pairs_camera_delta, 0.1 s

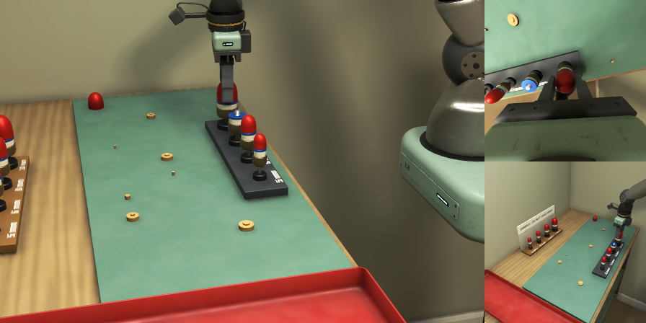R -29 -131 1450, 1 91 41, -8 -41 91, 38. Camera 1435, -1 -91 -41

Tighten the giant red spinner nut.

position x=+0 y=+0 z=+0 rotation rx=+0.1 ry=+0.1 rz=+0.0 grip=+12
